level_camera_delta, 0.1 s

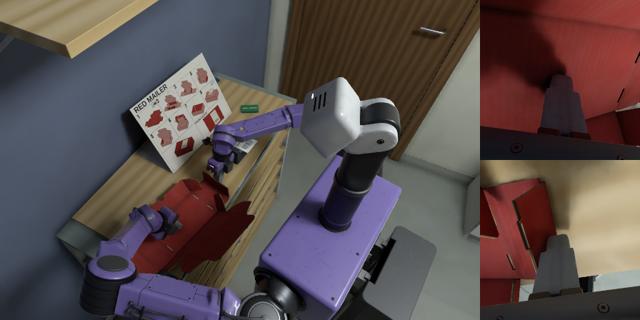R -63 1017 736, -13 98 -16, 60 20 77, 0. L -196 1040 564, 30 86 41, 53 -51 68, 0. Base. Camera 1927, 2 77 64, 100 -2 0

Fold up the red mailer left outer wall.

R503525509500500500500 L499511500499500500500 B500500500
